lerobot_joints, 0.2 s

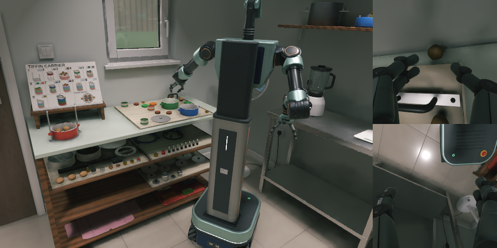R joints -50 17 139 11 -87 -77, 161 -268 794, 0 0 -100, 0 100 0, 126, tips 0 -75 146, 12 74 147, -12 74 147. L joints 14 47 70 13 -75 131, 483 703 876, 13 56 -82, 79 -55 -26, 52, tips 0 35 146, 12 -34 147, -12 -34 147. Torso joints 741. Base. Camera -1454 -365 1465, 83 41 -38, 45 -89 3
{"right_j1.pos": -50.4, "right_j2.pos": 17.4, "right_j3.pos": 139.0, "right_j4.pos": 11.1, "right_j5.pos": -87.3, "right_j6.pos": -76.9, "right_grip.pos": 100, "right_thumb_x.pos": 0.0, "right_thumb_y.pos": -74.9, "right_thumb_z.pos": 145.6, "right_index_x.pos": 11.5, "right_index_y.pos": 73.7, "right_index_z.pos": 146.7, "right_middle_x.pos": -11.5, "right_middle_y.pos": 73.7, "right_middle_z.pos": 146.7, "left_j1.pos": 14.0, "left_j2.pos": 47.2, "left_j3.pos": 70.4, "left_j4.pos": 13.3, "left_j5.pos": -75.3, "left_j6.pos": 130.5, "left_grip.pos": 41, "left_thumb_x.pos": 0.0, "left_thumb_y.pos": 35.1, "left_thumb_z.pos": 145.5, "left_index_x.pos": 11.5, "left_index_y.pos": -33.9, "left_index_z.pos": 146.7, "left_middle_x.pos": -11.5, "left_middle_y.pos": -33.5, "left_middle_z.pos": 146.9, "t1.pos": 741.5, "forward.pos": 0.0, "left.pos": 0.0, "turn_left.pos": 0.0}

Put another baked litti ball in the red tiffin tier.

{"right_j1.pos": -50.4, "right_j2.pos": 17.4, "right_j3.pos": 139.0, "right_j4.pos": 11.0, "right_j5.pos": -87.3, "right_j6.pos": -76.9, "right_grip.pos": 100, "right_thumb_x.pos": 0.0, "right_thumb_y.pos": -74.9, "right_thumb_z.pos": 145.6, "right_index_x.pos": 11.5, "right_index_y.pos": 73.6, "right_index_z.pos": 146.8, "right_middle_x.pos": -11.5, "right_middle_y.pos": 73.6, "right_middle_z.pos": 146.8, "left_j1.pos": 13.0, "left_j2.pos": 45.5, "left_j3.pos": 70.2, "left_j4.pos": 8.6, "left_j5.pos": -72.3, "left_j6.pos": 144.2, "left_grip.pos": 41, "left_thumb_x.pos": 0.0, "left_thumb_y.pos": 35.2, "left_thumb_z.pos": 145.5, "left_index_x.pos": 11.5, "left_index_y.pos": -33.7, "left_index_z.pos": 146.5, "left_middle_x.pos": -11.5, "left_middle_y.pos": -33.6, "left_middle_z.pos": 146.8, "t1.pos": 741.5, "forward.pos": 0.0, "left.pos": 0.0, "turn_left.pos": 0.0}
